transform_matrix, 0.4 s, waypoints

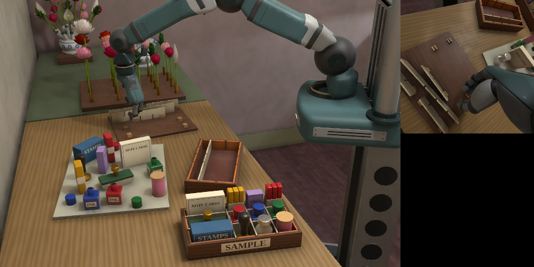R 692 -13 80, 39 -44 -81, -57 58 -59, 22, tips 15 28 125, 21 65 125, 4 65 125. Base. Camera 190 1269 637, 18 -88 -44, -98 -19 -2
matrix: -0.724 -0.568 0.391 0.692 -0.689 0.578 -0.437 -0.013 0.022 -0.586 -0.810 0.080; gripper: 0.022; thumb: 0.015 0.028 0.125; index: 0.021 0.065 0.125; middle: 0.004 0.065 0.125
base: 0.000 0.000 0.000

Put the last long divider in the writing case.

matrix: -0.785 -0.410 0.465 0.747 -0.612 0.633 -0.475 -0.038 -0.099 -0.657 -0.748 0.072; thumb: 0.015 0.028 0.124
base: 0.000 0.000 -0.001
